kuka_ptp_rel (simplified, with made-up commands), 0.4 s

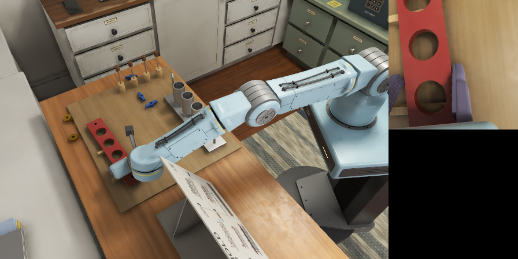R joints -19 80 -3 34 -68 73 -102, 814 109 887, 38 -60 -71, -85 -53 0, 66. Torso joints 581. Camera 640 693 1703, -4 -64 -76, -100 7 -2

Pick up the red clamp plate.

PTP_REL {A1 -0.04, A2 0.21, A3 0.01, A4 -0.47, A5 0.01, A6 0.32, A7 -0.32}
GRIP(46.9)
